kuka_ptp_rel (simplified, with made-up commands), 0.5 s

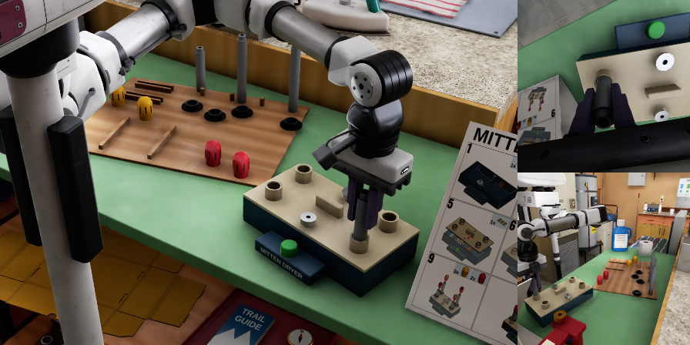R joints 4 102 90 111 79 86 81, 467 -400 121, 0 0 -100, 28 96 0, 20. Torso joints 611. Base. Camera -363 -627 768, 75 36 -56, 45 -90 2

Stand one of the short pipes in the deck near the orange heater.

PTP_REL {A1 0.04, A2 -0.01, A3 0.02, A4 0.04, A5 -0.10, A6 0.08, A7 -0.07}
GRIP(34.7)
